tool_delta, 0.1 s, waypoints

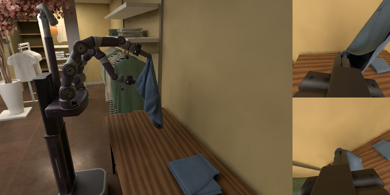R 12 173 1312, 87 47 16, 6 23 -97, 3. L -58 426 1436, 95 31 3, 4 0 -100, 6. Base. Camera 877, 0 36 93, 100 1 0

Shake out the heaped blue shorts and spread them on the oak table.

R480517487501495526501 L517450486500500500499
